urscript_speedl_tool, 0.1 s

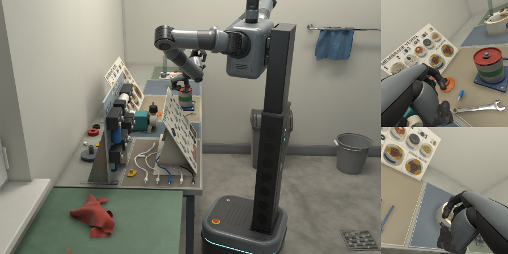R 60 727 2622, 0 100 0, -93 0 37, 7, tips 17 30 108, 25 63 109, 6 44 75, -13 40 67. L -45 785 2208, 0 99 12, 83 6 -55, 12, tips 17 -26 107, 26 -66 109, 6 -44 75, -13 -40 67. Base. Camera 949, 1 41 91, 100 -1 0

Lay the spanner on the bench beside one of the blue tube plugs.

halt
